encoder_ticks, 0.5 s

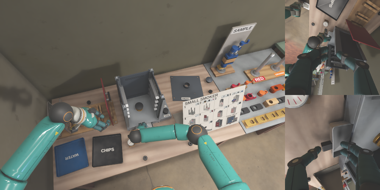R joints 84 22 -85 78 54 -90 82, 524 -58 54, 33 -34 -88, 94 1 34, 49, tips 0 -38 146, 12 28 146, -12 28 147. L joints 117 71 -88 91 -54 70 60, 519 149 404, 14 -44 -89, 95 31 0, 20, tips 0 19 145, 12 -18 147, -12 -18 147. Torso joints 472. Base. Camera 197 70 1109, 48 -15 -86, -29 -96 1
3003,2300,1080,2941,2659,1029,2981,49,0,-38,146,12,28,146,-12,28,147,3383,2860,1047,3088,1437,2840,2732,20,0,19,145,12,-18,147,-12,-18,147,472,0,0,2048

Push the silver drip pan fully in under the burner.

2999,2306,1033,3011,2500,1019,3121,60,0,-39,146,12,38,146,-12,38,147,3384,2860,1047,3087,1437,2841,2732,20,0,19,145,12,-18,147,-12,-18,147,472,0,0,2048
